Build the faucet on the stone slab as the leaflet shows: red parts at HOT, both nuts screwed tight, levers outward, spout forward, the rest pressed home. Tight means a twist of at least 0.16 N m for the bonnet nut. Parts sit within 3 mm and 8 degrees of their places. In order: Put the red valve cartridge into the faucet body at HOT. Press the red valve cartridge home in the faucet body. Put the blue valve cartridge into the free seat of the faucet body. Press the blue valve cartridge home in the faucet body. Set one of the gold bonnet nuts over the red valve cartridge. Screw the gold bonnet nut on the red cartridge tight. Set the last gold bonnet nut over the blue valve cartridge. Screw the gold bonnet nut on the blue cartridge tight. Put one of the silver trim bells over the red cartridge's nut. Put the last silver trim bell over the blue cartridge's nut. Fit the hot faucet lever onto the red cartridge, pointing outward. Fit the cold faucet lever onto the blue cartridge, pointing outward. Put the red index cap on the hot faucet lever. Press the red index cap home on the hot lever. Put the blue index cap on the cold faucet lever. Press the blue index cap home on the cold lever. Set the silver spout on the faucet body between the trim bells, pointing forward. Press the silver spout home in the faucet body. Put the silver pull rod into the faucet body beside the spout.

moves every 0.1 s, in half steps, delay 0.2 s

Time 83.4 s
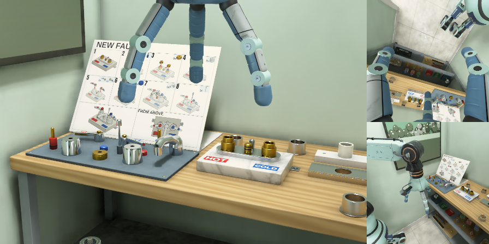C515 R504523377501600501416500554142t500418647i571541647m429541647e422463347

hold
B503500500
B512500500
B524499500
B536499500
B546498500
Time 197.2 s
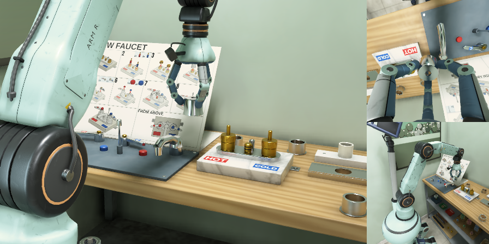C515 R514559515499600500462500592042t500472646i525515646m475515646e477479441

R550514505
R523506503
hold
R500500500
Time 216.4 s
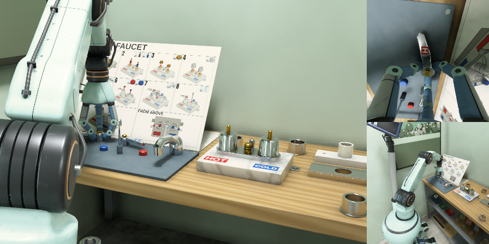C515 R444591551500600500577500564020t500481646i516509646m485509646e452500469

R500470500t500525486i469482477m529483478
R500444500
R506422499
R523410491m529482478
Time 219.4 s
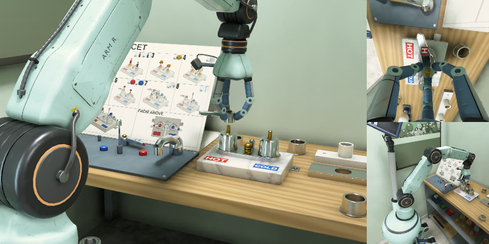C515 R530567516497600501576501565020t500482645i515509646m485509645e484485445

R500534500
R500536500
R500534500
R498534501
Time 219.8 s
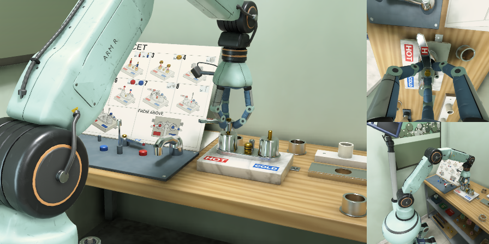C515 R530574516497600501576502565019t500481645i515509646m485508645e485486446

R498542501
R498546501
R498546501498500501500
hold
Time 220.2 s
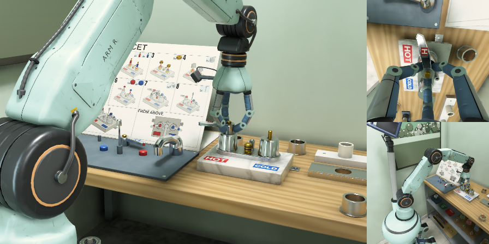C515 R530575516498600502576501565019t500482645i515509645m484508644e485486446

hold
R501526502
R501514502
R498502501
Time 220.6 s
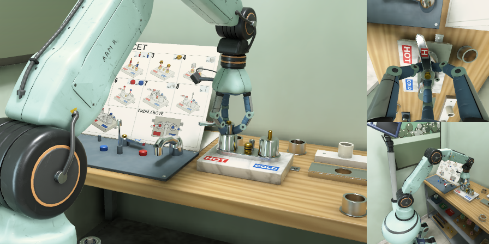C515 R530575516498600502576501565019t500482645i515509645m484508644e485486446

R498492501
R500490500
hold
hold
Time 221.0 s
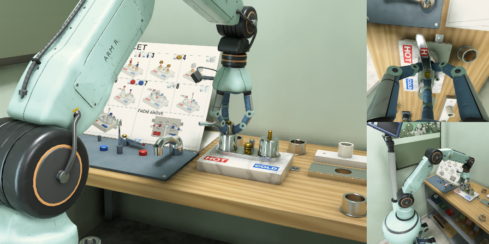C515 R530575516497600501576502565019t500481645i515509645m484508645e485486446

Rt500519490i477487485m523487485
R498494501t500500499i499500500m501500500
Rt500498500i502501500m499501500
Rt500496500i503502500m497502500
Rt500494500i507503500m495503500
Rt500493500i507504500m495504500
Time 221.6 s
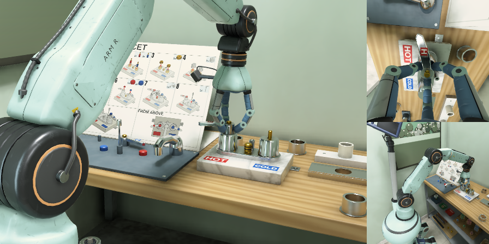C515 R530574516497600501576501565026t500478646i517510646m481510646e485486446

Rt500496501
hold
Ri501500501
hold
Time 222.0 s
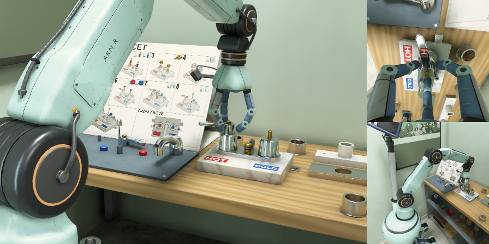C515 R530574516497600501576501565039t500472647i524514646m476513646e485486446

hold
R500486500
R500470500m500500501
R500446500
R498432501500496500500
R483446506500480500500
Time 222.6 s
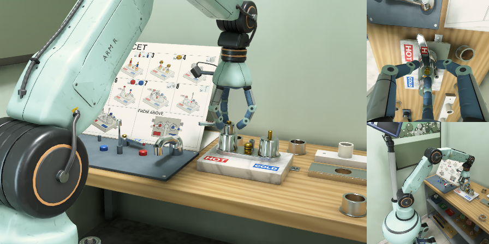C515 R530569516497600501576501565039t500472647i524513647m476514646e484485445

R466470513500460500500
R444488524502436499500
R427498530502416499500
R418500530502406499500
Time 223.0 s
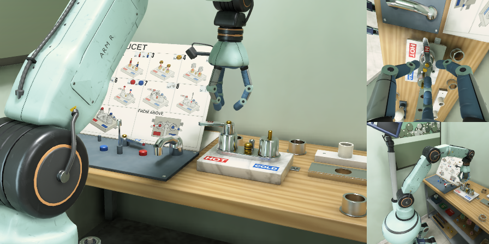C515 R525559518497600501561501579039t500473647i524513647m476514647e481483444

R416500531502402499500
R417500533502402499500
R417500533500404500500
R415500532500402500500
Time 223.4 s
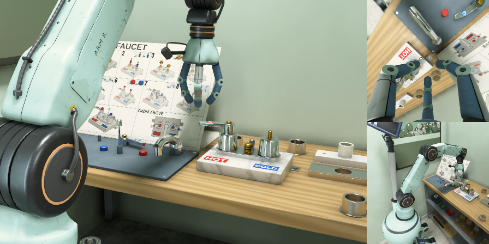C515 R507559525499600501495499600038t500472647i524513647m476513647e474481446

R416500531501404502500
R417500533501404502500
R416502534500402500500
R416514531500402500500
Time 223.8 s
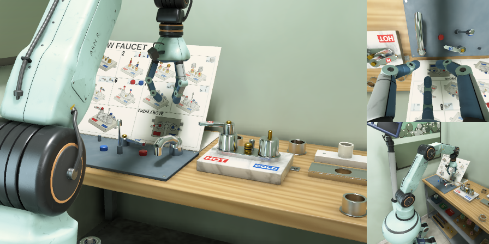C515 R489559532499600500430499571038t500472647i524513647m476513647e468482450

R418530530501404502500
R424556529501410502500
R434574526501422502500
R453574519500446500500
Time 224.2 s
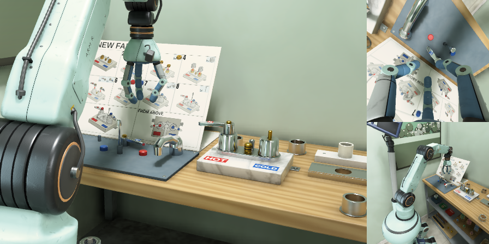C515 R471564539500600500400500507038t500473647i524513647m476513647e462486455

R476556510502470499500
R490532503
R499510498501498502500
hold
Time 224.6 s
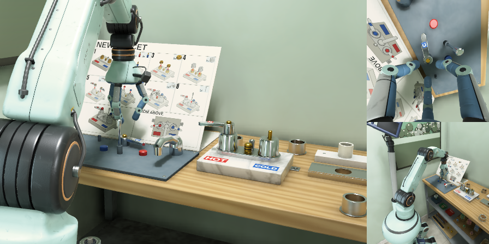C515 R462578542500600499404500472038t500473647i524513647m476513647e459490460

R500500500
hold
hold
hold
R501502502500504500500
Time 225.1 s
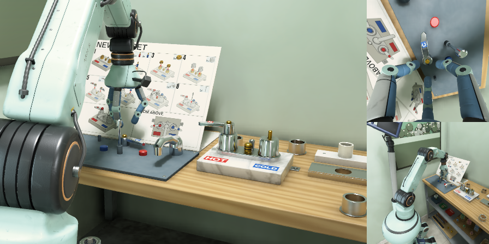C515 R462578542500600500404500472038t500473647i524513647m476513647e460490460

R501506502501508497500
R501518502
R500534500500502500500
R500544500
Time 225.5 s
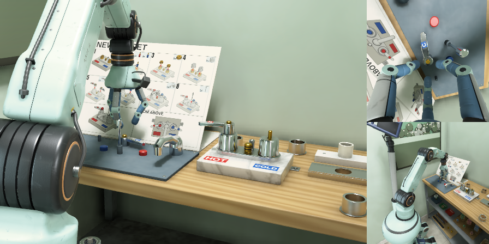C515 R462580543501600500403501475038t500473647i524513647m476513647e459490460

R500546500
R500538500
R500526500
R500514500
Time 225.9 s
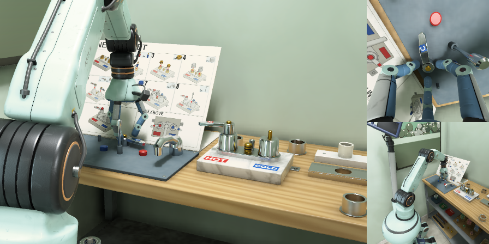C515 R462589543500600500403500476038t500473647i524513647m476513647e460493463

hold
hold
hold
Rt500505500i495497500m505497500
hold
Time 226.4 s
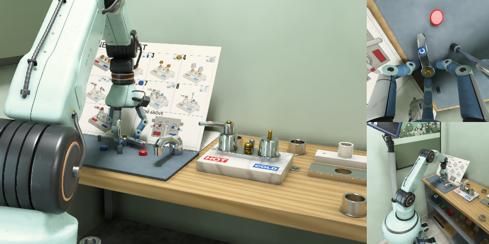C515 R462591543500600500403500476038t500473647i524513647m476513647e460493463

Rt500505500i495497500m505497500
Rt500505500i495497500m506497500
Rt500505500i495497500m505497500
Rt500501500i499499500m506497500
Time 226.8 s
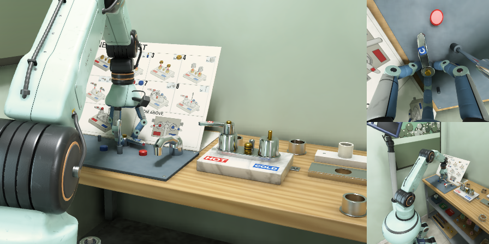C515 R462591543500600500403500476027t500478647i519511647m481510647e460493463

Rt500507497i490494495m509495495
Rt500521489i473484482m526485482
Rt500533479i461478466m538478466
Rt500535476i458476460m540477461
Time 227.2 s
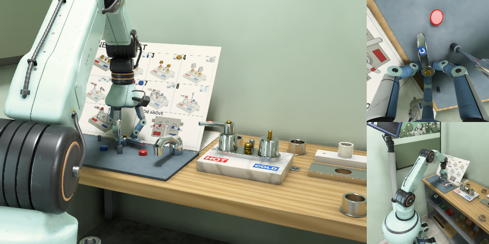C515 R462591543500600500403500476022t500480646i517509647m485509647e460493463

R500490500m539478462
R500476500i459476461m539478463
R500454500
R502428499t500533478
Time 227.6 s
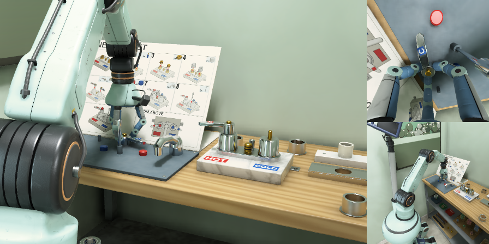C515 R462589543500600500403500476020t500482645i516510646m486509646e460493462

R516412492
R539406484
R570410472
R598416462
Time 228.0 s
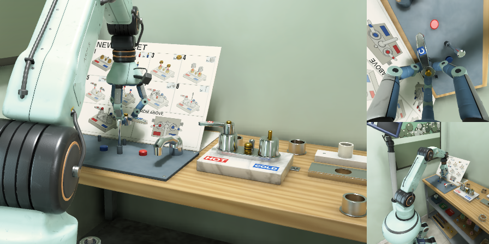C515 R466571541500600500403500476020t500482645i516510646m486509646e461487457

R612438454499500498500
R618466452
R618490452
R618500452
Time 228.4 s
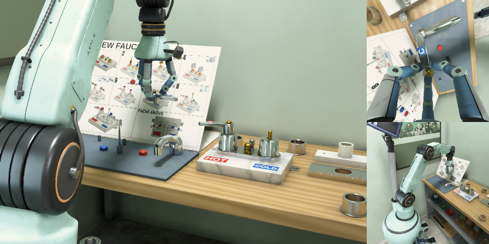C515 R489558532501600500403501476020t500482645i516510646m486509646e468481448

R620504451
R622510450498500497500
R620518451
R616524452
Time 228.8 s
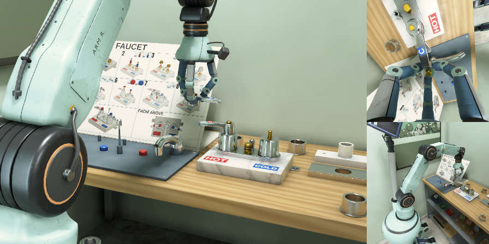C515 R515559521501600500403501475020t500482645i516510646m486509646e477481444

R617526451499502498500
R620524451
R605522458
R579514469
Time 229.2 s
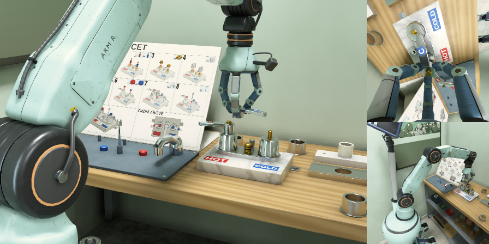C515 R541564510502600499403501476020t500482645i516510646m486509646e487485443

R550508479
R523504491
R506500499499500498500
hold
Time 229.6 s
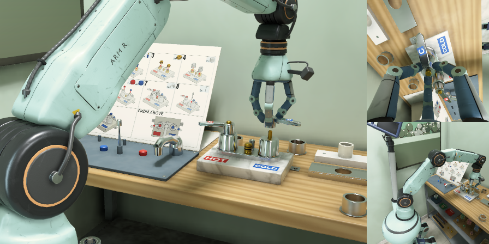C515 R553567505502600499403502476020t500482645i516510646m486509646e493489443

hold
hold
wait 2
R498500501500506500500
R497504502500510500500i459475460
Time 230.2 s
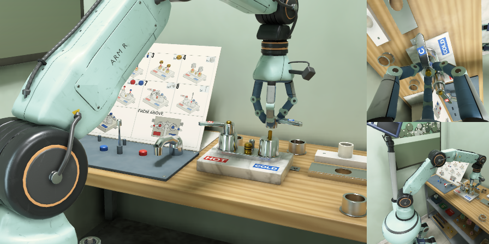C515 R553566505502600499403502476020t500482645i516510646m486509646e493489443

R498516501500508500500
R500526500
R500532500
R500534500
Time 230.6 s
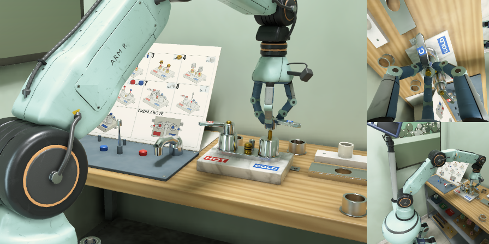C515 R553569505502600499402502481020t500482645i517509646m486509646e494489444

R500536500
R500534500
R500542500i459477462m539477463
R500548500498500501500
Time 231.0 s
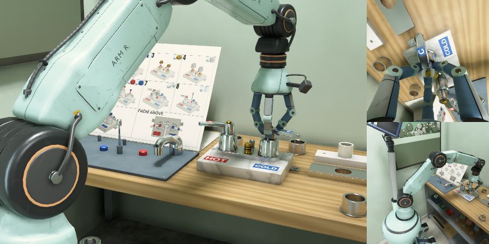C515 R553574505503600499402503481020t500482645i516509646m486508645e494490444

R500546500
Ri460476464m539479465
hold
hold
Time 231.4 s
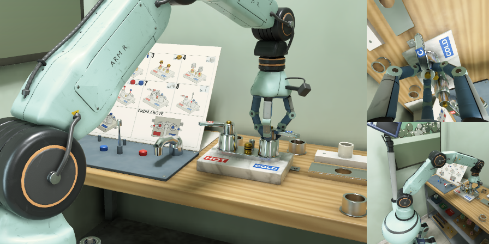C515 R553575505504600500402504481019t500482645i515510645m485507644e494490445

R500526500
R500514500
R500502500
R500492500
R500492500
hold
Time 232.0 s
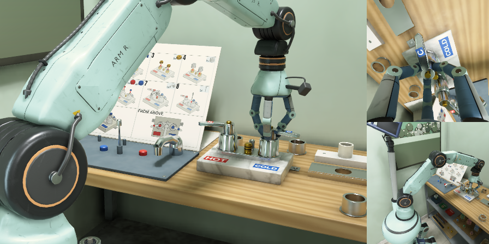C515 R553575505503600499402502481019t500481645i515510645m485507645e494490444

hold
Rt500518490i476486485m523487485
Rt500500499i499500500m501500500
Rt500498500i501501500m499501500
Rt500496500i503502500m497502500
Rt500494500i505503499m494504500
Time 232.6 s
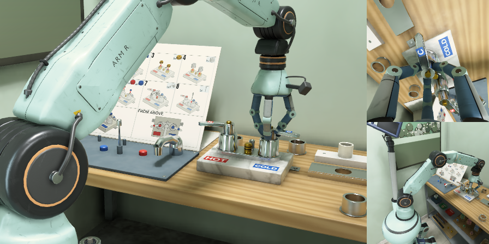C515 R553574505502600499402502481023t500479646i517511647m484508646e494490444

Rt500493500i506503499m493505500
Rt500495501i505502500
Rt500499501m497503501
Ri501500501
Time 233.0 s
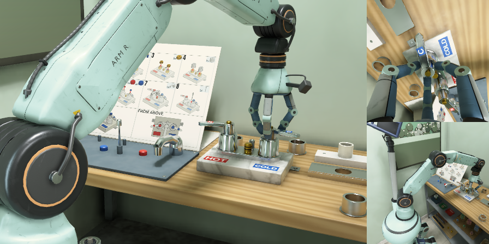C515 R553574505503600499402502481036t500473646i522514646m478512646e494490444

hold
hold
hold
R500486500
R500470500
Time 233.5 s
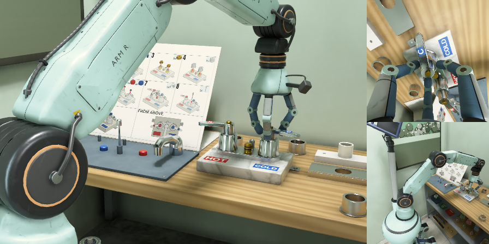C515 R553574505503600499402502481039t500473647i524514647m476514647e494490444

R500446500
R496432500
R477446504
R453472512500502500500
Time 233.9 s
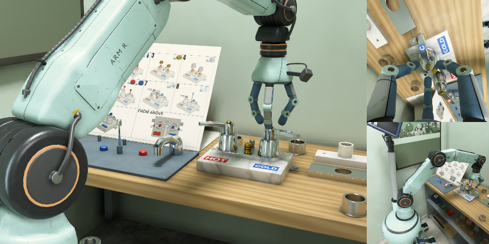C515 R553563505503600499402502481039t500473647i524514647m476514647e492488443

R421490519
R396496525501502502500
R384500525501504502500
R378500526
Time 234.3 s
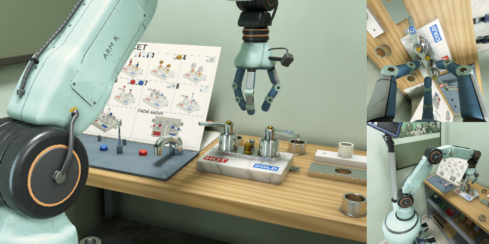C515 R537560509503600499402502483039t500473647i524514647m476514647e484482441

R376500527499502503500
R376502527499504503500
R379510528501504502500
R384522528
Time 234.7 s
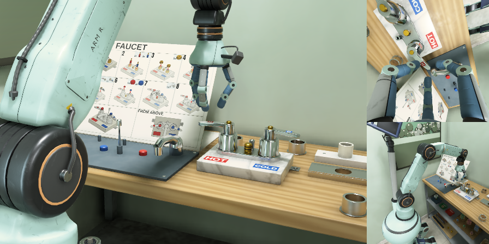C515 R510560515502600499401502485039t500473647i524514647m476514647e473477439

R383548526501502502500
R387572526499504503500
R412584520
R438586514502502503500
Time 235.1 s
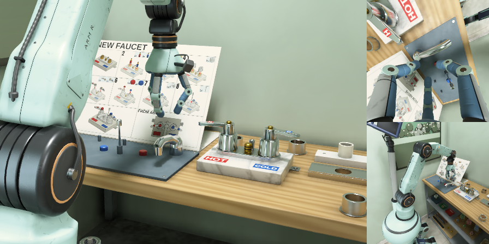C515 R485569521502600499401502488039t500473647i524514647m476514647e466477442

R467574508
R489554502501500502500
R500530500
hold
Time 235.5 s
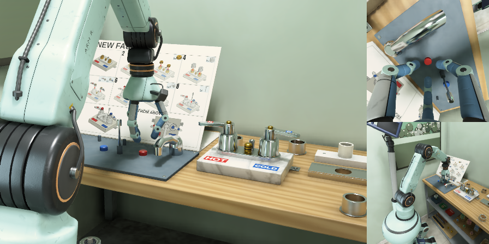C515 R476585523500600500401500488039t500473647i524514647m476514647e465480448

hold
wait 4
R498502501t500504499i496497499m505497499
R499504503t500513495i484490493m516491493
R499514503t500506498i493496497m507496497
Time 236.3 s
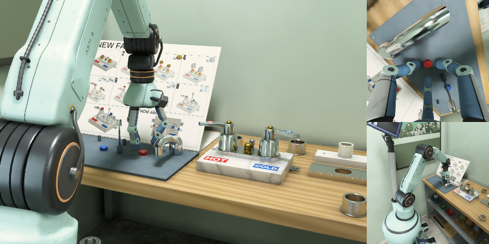C515 R477586523500600500401500488039t500473647i524514647m476514647e465481449

R500526500t500514495i483490492m517490492
R500528500t500494503i507504504m493504504
R500520500
R500512500
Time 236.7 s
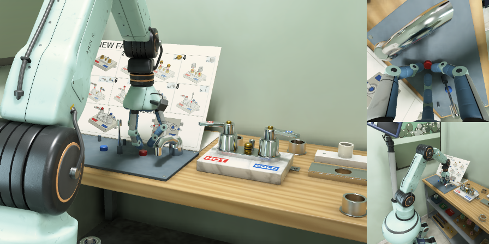C515 R476590524500600500401500488010t500485643i510506641m490506641e466482450

R500508500
hold
R500502500
Rm498501500
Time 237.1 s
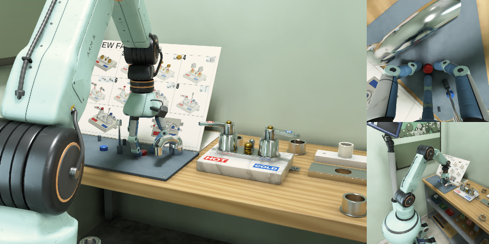C515 R476593524500600500401500488031t500476647i520512647m480512646e466483451

Ri501501500
hold
R500502500i502501500
Rt500505500i496498500m503498500
hold
Rt500505500
Rt500505500i496497500m503498500
Rt500505500i496497500m503498500
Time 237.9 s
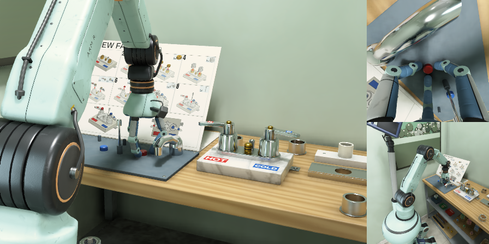C515 R476593524500600500401500488025t500480647i518511647m481511646e466483451

Rt500505500i496497500m503498500
Rt500501500i500499500m504498500
Rt500499500i501500500
Rt500503498i497498498m502499499
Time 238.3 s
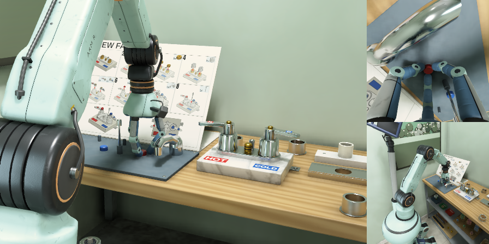C515 R477592524500600500401500488018t500484647i515509647m484509646e466483451

Rt500507497i492495496m505497497
Rt500510496i488493494m508495495
R500490500i489494495m508495496
R502474499t500508497
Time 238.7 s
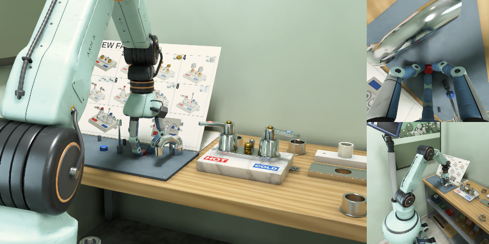C515 R476593524500600500401500488016t500485646i514509646m485508646e466483451

R506448499500502500500
R515428498500506500500i491493495
R541416494500514500500
R569418491500522500500
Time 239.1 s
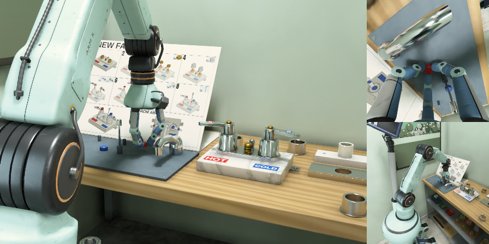C515 R478582523500600500400500490016t500485646i514509646m485508646e465480447

R595418487500528500500
R608422486500534500500
R616446484500538500500
R619474485499538498500
